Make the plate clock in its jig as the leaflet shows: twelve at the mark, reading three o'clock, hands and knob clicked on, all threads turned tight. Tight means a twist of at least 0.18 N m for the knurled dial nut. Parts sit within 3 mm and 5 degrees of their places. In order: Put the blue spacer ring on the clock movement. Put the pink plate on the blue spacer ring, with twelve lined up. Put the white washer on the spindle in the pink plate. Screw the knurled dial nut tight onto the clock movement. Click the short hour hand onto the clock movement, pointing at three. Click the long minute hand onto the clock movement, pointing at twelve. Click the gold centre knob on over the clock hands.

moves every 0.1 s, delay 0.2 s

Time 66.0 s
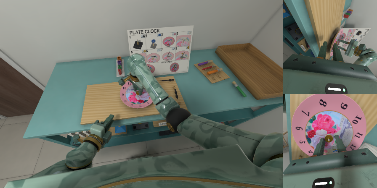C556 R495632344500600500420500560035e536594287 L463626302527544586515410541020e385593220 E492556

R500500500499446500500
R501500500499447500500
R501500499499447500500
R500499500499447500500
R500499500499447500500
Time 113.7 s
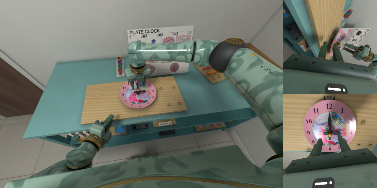C556 R495614343497600504595501533050e563549316 L463626302527544586515410541020e385593220 E492556

R505480493514500509500
R505480493514500510500
R504481493512500509500
R503484494510500507500
R502491497
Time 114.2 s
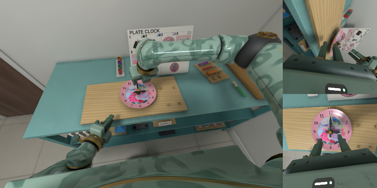C556 R498601339481593531594508534050e580544314 L462626302527544586515410541020e385593220 E492556

R500498499501500501500
R500500500500500500500
hold
hold
hold
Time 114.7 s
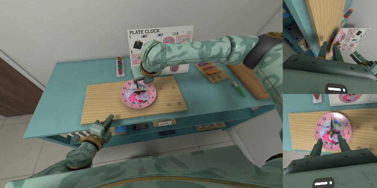C556 R498598338478591536594509534050e582543313 L462626302527544586515410541020e385593220 E492556

hold
hold
hold
hold
hold
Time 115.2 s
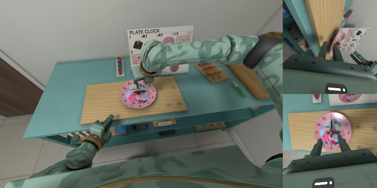C556 R498598338478591536594509534050e582543313 L462626302527544586515410541020e385593220 E492556

hold
hold
hold
hold
hold
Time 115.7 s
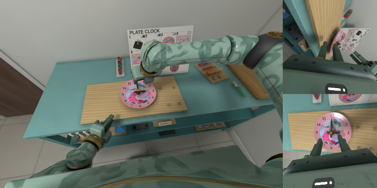C556 R498598338478591536594509534050e582543313 L462626302527544586515410541020e385593220 E492556

done
